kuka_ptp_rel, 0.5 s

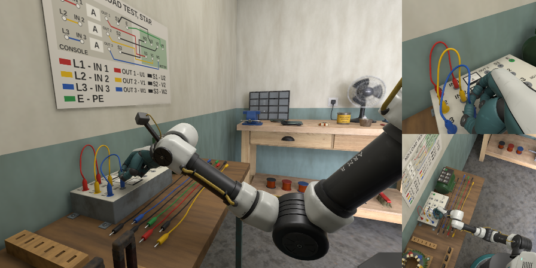R joints 31 17 100 6 -66 70, 652 -331 93, 60 41 -68, 60 -79 5, 0, tips 19 41 104, 20 50 105, 7 45 63, -10 43 56, -22 42 51. Torso joints 245. Base. Camera 291 123 306, 25 -95 -17, -97 -25 -2

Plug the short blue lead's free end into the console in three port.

PTP_REL {A1 -1.42, A2 0.01, A3 -0.64, A4 -0.12, A5 2.02, A6 0.24}
